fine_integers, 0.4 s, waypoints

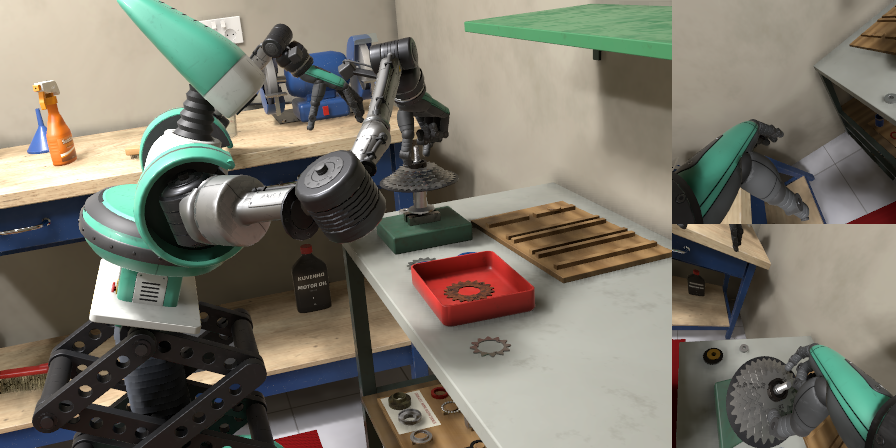R 512 -104 976, -5 3 -100, 71 71 -1, 41, tips 15 9 119, 15 86 120, 6 43 73, -10 40 62, -22 39 57. L 452 298 985, 0 -1 -100, -100 0 0, 96, tips 15 12 123, 21 -106 124, 4 -106 125, -13 -107 122, -28 -104 102. Base. Camera 109 -1364 1315, 18 93 -32, 97 -22 -12
51207,-10442,97632,-11800,-28528,-112,4061,1504,877,11862,1526,8568,11983,619,4308,7279,-963,3960,6230,-2156,3921,5749,45250,29767,98501,22196,-22172,105,9600,1510,1199,12309,2107,-10568,12422,400,-10623,12529,-1252,-10688,12155,-2813,-10440,10220,0,0,0

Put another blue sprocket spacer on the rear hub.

51164,-10525,99113,-11798,-28528,-105,4211,1496,833,11710,1524,8501,11783,620,4306,7321,-957,3943,6500,-2126,3931,5926,45259,29782,98464,22196,-22167,92,9600,1510,1199,12309,2107,-10568,12422,400,-10623,12529,-1252,-10688,12155,-2813,-10440,10220,-15,-11,-5
